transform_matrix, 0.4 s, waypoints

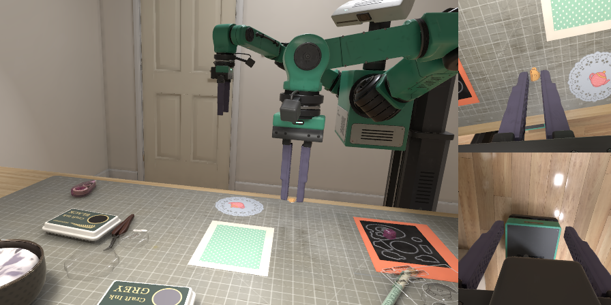R 496 21 896, 0 0 -100, 0 -100 0, 80. L 267 512 815, 0 0 -100, 99 -11 0, 15. Camera 282 1062 1017, 17 -96 -24, -98 -19 4
right matrix: 1.000 0.001 -0.001 0.496 0.001 -1.000 -0.001 0.021 -0.001 0.001 -1.000 0.896; gripper: 0.080
left matrix: 0.106 0.994 0.000 0.267 0.994 -0.106 0.003 0.512 0.003 0.000 -1.000 0.815; gripper: 0.015

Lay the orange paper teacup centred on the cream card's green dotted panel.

right matrix: 1.000 0.001 -0.001 0.497 0.001 -1.000 -0.001 0.021 -0.001 0.001 -1.000 0.896
left matrix: 0.105 0.994 0.002 0.320 0.994 -0.105 0.005 0.580 0.005 0.001 -1.000 0.815
